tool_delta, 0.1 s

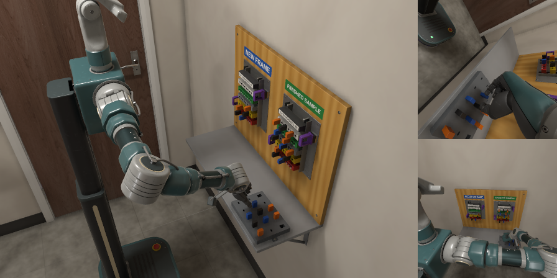R 102 988 894, 50 87 -3, -36 25 90, 9, tips 15 30 124, 15 64 125, 6 43 74, -10 40 66, -21 39 59. Base. Camera 1974, -2 62 79, 100 3 0

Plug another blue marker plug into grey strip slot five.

R506491509487513504501t500500500i500500500m500500499r500500500l500500500 B500500500
